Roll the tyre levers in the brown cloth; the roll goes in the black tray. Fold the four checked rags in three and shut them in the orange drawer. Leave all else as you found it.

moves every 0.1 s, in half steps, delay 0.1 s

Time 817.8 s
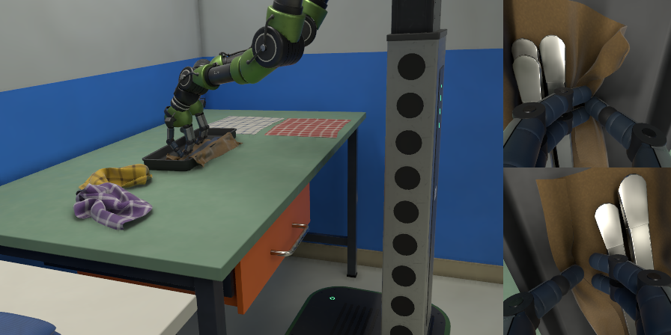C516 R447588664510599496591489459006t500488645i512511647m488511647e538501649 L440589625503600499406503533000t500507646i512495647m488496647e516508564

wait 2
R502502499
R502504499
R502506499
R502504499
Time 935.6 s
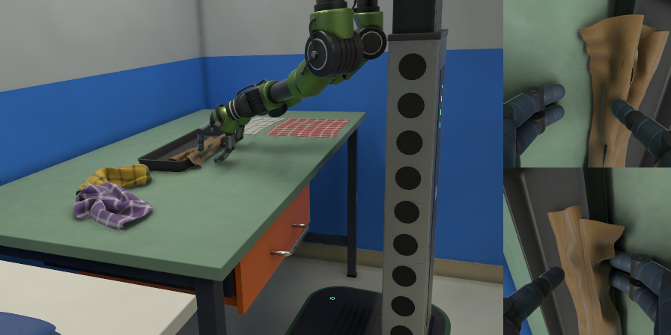C516 R469587662439575525569566471044t500469645i512530646m488530647e589513643 L463587613454587516417452529044t500531645i512470646m488470647e544512532

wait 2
L502500499
hold
L500500500
L498500501
L495500503
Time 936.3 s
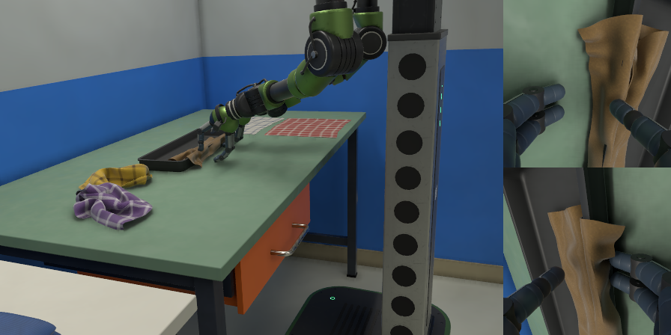C516 R469587662439575525569566471044t500469645i512530646m488530647e589513643 L463587613454588515417452529044t500531645i512470646m488470647e544512532

L491500504502500499500
L489500505
L487500506
L487502506
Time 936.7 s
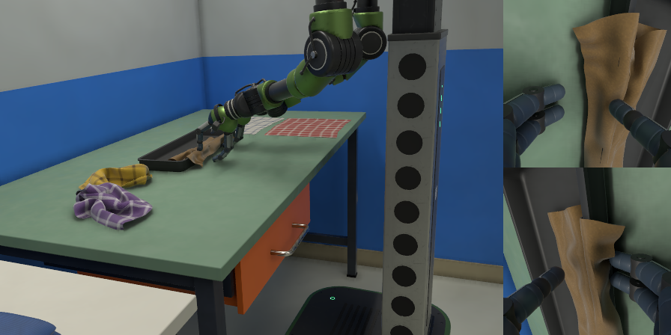C516 R469587662439575525569566471044t500469645i512530646m488530647e589513643 L462586614454587516417452529043t500530645i512470646m488470647e544512533

L487504506499500498500
L489504505498500496500
L490506502497500495500
L490506502
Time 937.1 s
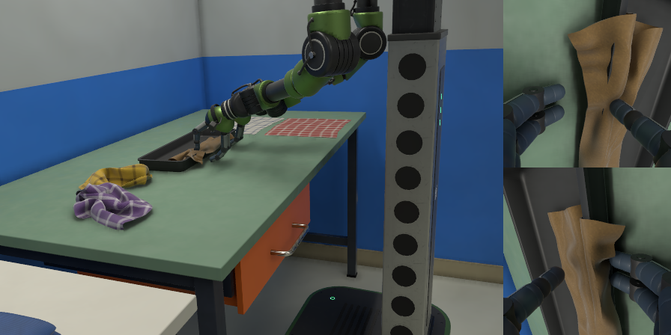C516 R469587662439575525569566471044t500469645i512530646m488530647e589513643 L459587615455588516417452529044t500531645i512470646m488470647e543513535

L490504502498500496500
L491502504
L493500503
hold
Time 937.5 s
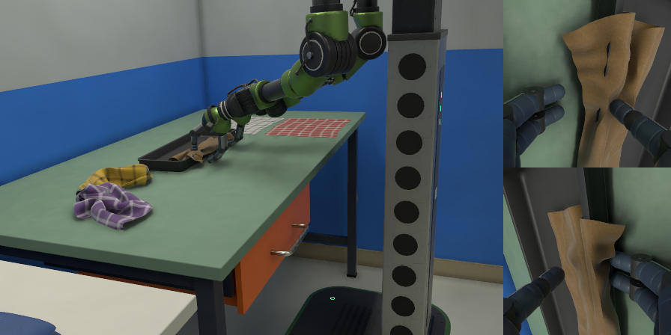C516 R468587662439575525569566471044t500469645i512530646m488530647e589513643 L458588616457589515416454529043t500531645i512470646m488470647e542513537

hold
hold
hold
hold
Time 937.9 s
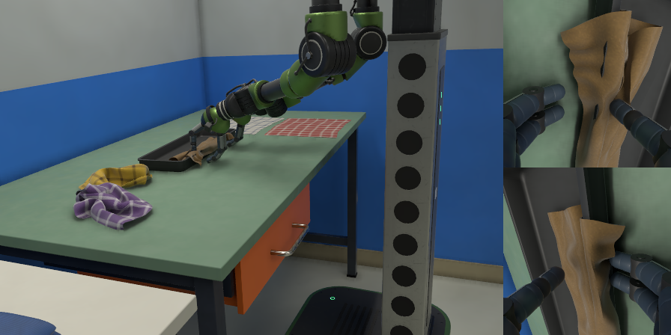C516 R469587662439575525569566471044t500469645i512530646m488530647e589513643 L457588616457589515416455529043t500531645i512470646m488470647e542513537

hold
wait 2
R503498501 L502496499
R502498504 L502492499
R503498507 L502488499
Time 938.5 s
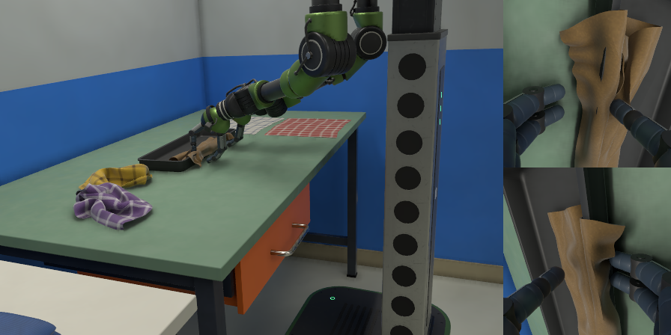C516 R469587662439575525569566471044t500469645i512530646m488530647e589513643 L457588616457589515416455529043t500531645i512470646m488470647e542513537

R504500509 L504486498
R505500511 L506486495
R505498511 L509486491
R504498509 L510488489
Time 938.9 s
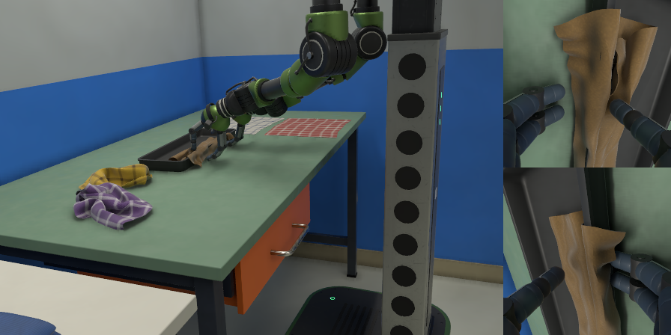C516 R469587664439575525569566471044t500469645i512530646m488530647e590513643 L457586616457589515416455529043t500531645i512470646m488470647e542513536

R503498507 L510490489
R503496505 L509492487
R503494505 L510496484
R504492503499500498500 L508498485
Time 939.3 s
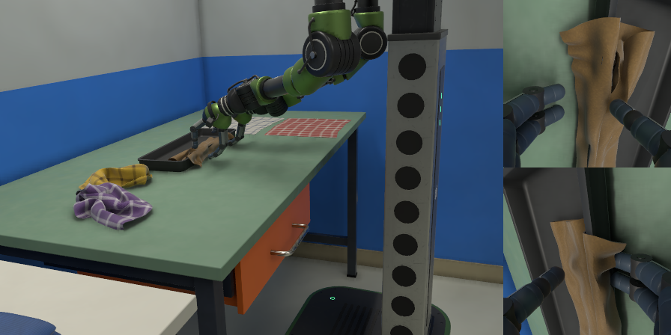C516 R469587665439575525569566471044t500469645i512530646m488530647e590513643 L459584614457589515416455529043t500531645i512470646m488470647e544513534

R504490500 L508502485
R504490498 L507502488
R504492498499500498500 L506504489
R502494499
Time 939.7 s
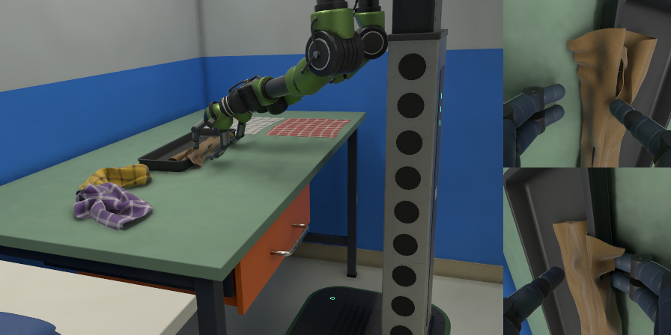C516 R470585666440576525570565470044t500469645i512530646m488530647e591513643 L460585612457589515416455529043t500531645i512470646m488470647e545512532

hold
hold
hold
R502496499 L504498498
R502494499499500498500
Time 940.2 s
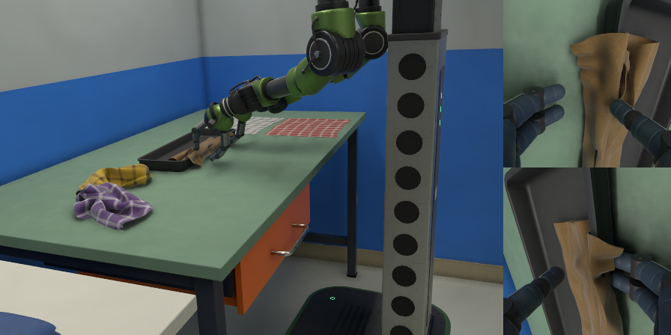C516 R470585666441576525570564470044t500469645i512530646m488530647e591513643 L460585611457589515416455529043t500531645i512470646m488470647e546512532

R504490498
R504488498498500496500
R504488498497500495500
R502488499497500493500
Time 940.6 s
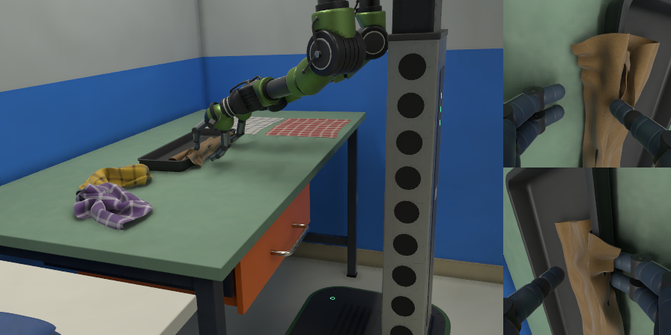C516 R470584666441577524571564470044t500469645i512530646m488530647e592513643 L460585611457589515416455529043t500531645i512470646m488470647e546512532

R502488499497500493500
R500486500497500493500
R500488500497500493500
R500490500
